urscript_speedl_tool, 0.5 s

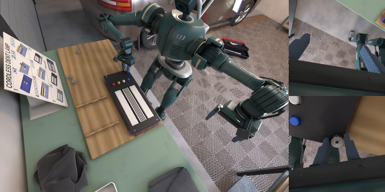R -49 683 691, 0 100 0, -85 0 53, 30. L 365 463 193, 0 100 0, -70 0 72, 110. Base. Camera 1564, 10 82 57, 99 -12 0

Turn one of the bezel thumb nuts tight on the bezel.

speedl(in_tool([0.000, 0.000, 0.001, 0.00, 0.00, -2.10]), a=5) # right
rq_move(185) # right
speedl(in_tool([0.000, 0.000, 0.000, 0.00, 0.00, 0.00]), a=5) # left
rq_move(0) # left
set_base([0.000, 0.000, 0.000])
